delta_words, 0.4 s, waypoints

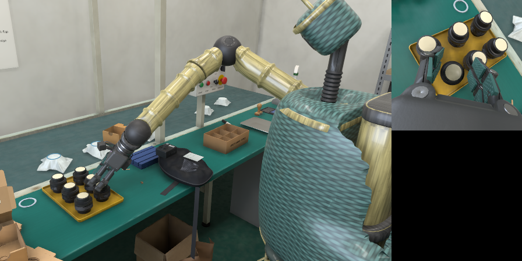R -317 616 1012, -62 79 -3, -5 0 100, 62. Base. Camera 1462, 2 38 93, 100 -4 0

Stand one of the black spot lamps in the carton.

R down 1 near 1 tipaway 0 close 30 B500500500
